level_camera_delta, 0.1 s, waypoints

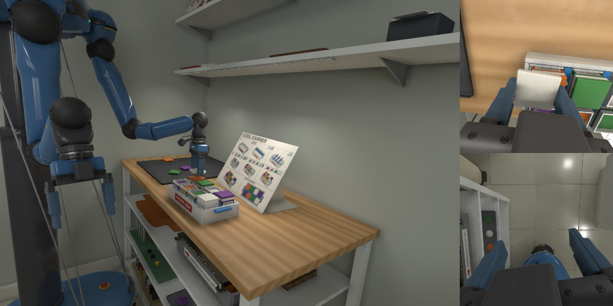R -296 266 516, 22 95 -22, -71 0 -70, 94. L -126 321 1119, -1 100 1, 51 1 -86, 57. Base. Camera 1232, 1 20 98, 100 -6 0

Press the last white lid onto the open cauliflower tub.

R500501500 L528500454499497499490 B500500500
